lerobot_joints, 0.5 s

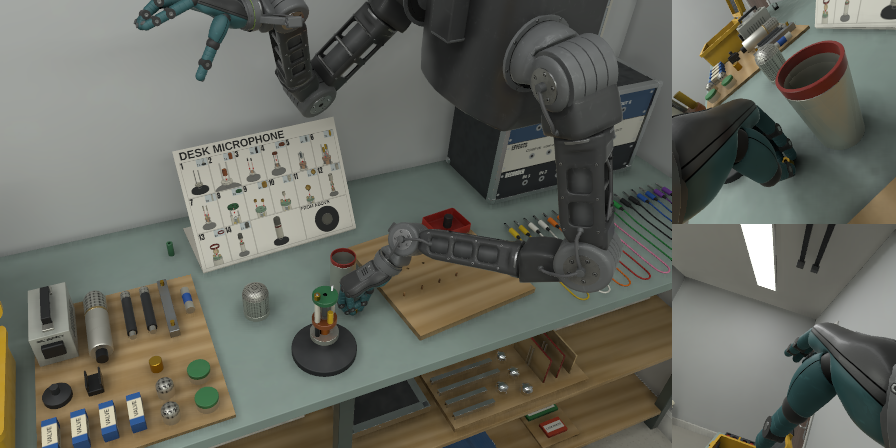R joints 36 15 -29 128 -6 -67 44, 583 -62 629, 76 30 -57, 61 -7 79, 96, tips 15 -12 123, 21 106 124, 4 106 125, -13 107 122. L joints -12 23 -54 102 -29 -54 61, 285 42 15, 1 -1 -100, -99 16 -1, 2, tips 15 -37 124, 24 -54 126, 6 -56 125, -10 -41 60. Torso joints 602. Base. Camera 734 885 1009, -33 -71 -62, -91 41 2
{"right_j1.pos": 35.9, "right_j2.pos": 15.0, "right_j3.pos": -29.1, "right_j4.pos": 127.5, "right_j5.pos": -6.0, "right_j6.pos": -66.9, "right_j7.pos": 44.1, "right_grip.pos": 100, "right_thumb_x.pos": 15.0, "right_thumb_y.pos": -12.1, "right_thumb_z.pos": 123.1, "right_index_x.pos": 21.1, "right_index_y.pos": 105.7, "right_index_z.pos": 124.2, "right_middle_x.pos": 4.0, "right_middle_y.pos": 106.3, "right_middle_z.pos": 125.3, "right_ring_x.pos": -12.5, "right_ring_y.pos": 106.7, "right_ring_z.pos": 121.6, "left_j1.pos": -11.9, "left_j2.pos": 23.0, "left_j3.pos": -53.5, "left_j4.pos": 102.2, "left_j5.pos": -29.3, "left_j6.pos": -53.6, "left_j7.pos": 61.1, "left_grip.pos": 3, "left_thumb_x.pos": 15.0, "left_thumb_y.pos": -37.4, "left_thumb_z.pos": 124.2, "left_index_x.pos": 24.0, "left_index_y.pos": -54.2, "left_index_z.pos": 125.5, "left_middle_x.pos": 6.3, "left_middle_y.pos": -55.6, "left_middle_z.pos": 125.2, "left_ring_x.pos": -10.0, "left_ring_y.pos": -40.6, "left_ring_z.pos": 60.1, "t1.pos": 602.3, "forward.pos": 0.0, "left.pos": 0.0, "turn_left.pos": 0.0}

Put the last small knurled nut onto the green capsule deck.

{"right_j1.pos": 35.9, "right_j2.pos": 15.0, "right_j3.pos": -29.1, "right_j4.pos": 127.5, "right_j5.pos": -6.0, "right_j6.pos": -66.9, "right_j7.pos": 44.1, "right_grip.pos": 100, "right_thumb_x.pos": 14.9, "right_thumb_y.pos": -12.0, "right_thumb_z.pos": 123.1, "right_index_x.pos": 21.1, "right_index_y.pos": 105.6, "right_index_z.pos": 124.2, "right_middle_x.pos": 3.9, "right_middle_y.pos": 106.3, "right_middle_z.pos": 125.3, "right_ring_x.pos": -12.6, "right_ring_y.pos": 106.7, "right_ring_z.pos": 121.6, "left_j1.pos": -12.6, "left_j2.pos": 24.3, "left_j3.pos": -53.1, "left_j4.pos": 108.0, "left_j5.pos": -27.5, "left_j6.pos": -57.4, "left_j7.pos": 58.5, "left_grip.pos": 0, "left_thumb_x.pos": 16.5, "left_thumb_y.pos": -49.4, "left_thumb_z.pos": 119.8, "left_index_x.pos": 22.1, "left_index_y.pos": -46.9, "left_index_z.pos": 122.8, "left_middle_x.pos": 6.0, "left_middle_y.pos": -49.2, "left_middle_z.pos": 122.4, "left_ring_x.pos": -10.0, "left_ring_y.pos": -42.0, "left_ring_z.pos": 57.4, "t1.pos": 602.3, "forward.pos": -0.1, "left.pos": 0.0, "turn_left.pos": 0.0}
